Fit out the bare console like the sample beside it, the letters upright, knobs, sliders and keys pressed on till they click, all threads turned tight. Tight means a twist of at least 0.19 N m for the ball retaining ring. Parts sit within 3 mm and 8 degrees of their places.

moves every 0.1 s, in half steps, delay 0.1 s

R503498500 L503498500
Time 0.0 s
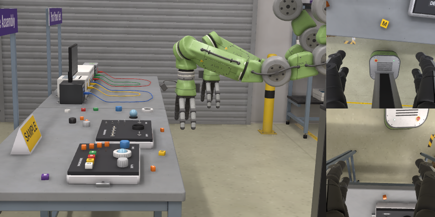C512 R551597760500600500510500400126t518426647i518574647m482574647r482426647e622561746 L519597668500600500490500599126t518574647i518426647m482426647r482574647e594550655

hold
Re494510501 Le500498500
hold
hold
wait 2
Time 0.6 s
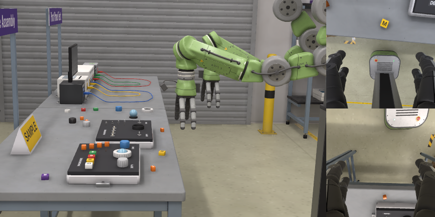C512 R551597760500600500510500400126t518426647i518574647m482574647r482426647e622562746 L519597668500600500490500600126t518574647i518426647m482426647r482574647e594550655

hold
B505503499
B515508497
R500500497 B527514495
B537519493
B545524492
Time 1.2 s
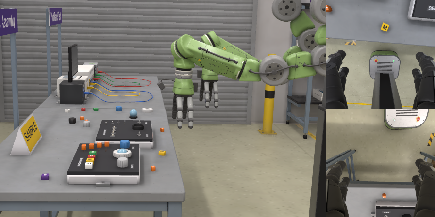C512 R546597757500600499509499400126t518426647i518574647m482574647r482426647e613562741 L513596666500600500491500600126t518574647i518426647m482426647r482574647e584550649

L490506493 B550527491
B553528491
B552528491
B549526491
B542523492
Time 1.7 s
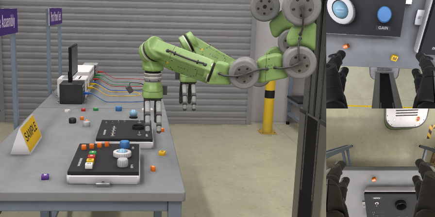C512 R521598743500600500506500400126t518426647i518574647m482574647r482426647e589562725 L485598652501600500494500600126t518574647i518426647m482426647r482574647e557550635

B534518493
B524513495
B513507498
hold
hold
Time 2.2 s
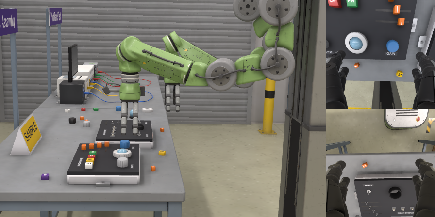C512 R509598736501600500504500400126t518426647i518574647m482574647r482426647e580562719 L472598646501600500496500600126t518574647i518426647m482426647r482574647e547550629

hold
hold
hold
hold
hold
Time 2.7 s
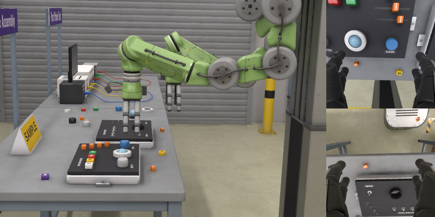C512 R510598737500600500504500400126t518426647i518574647m482574647r482426647e579562719 L473597647500600500496500600126t518574647i518426647m482426647r482574647e546550630

hold
hold
hold
R500498490500492500500t500503500i500497500m500497500r500503500 L498498482500496500500
R496500475500480500500t500509500i500491500m500491500r500509500 L493500458500490500500
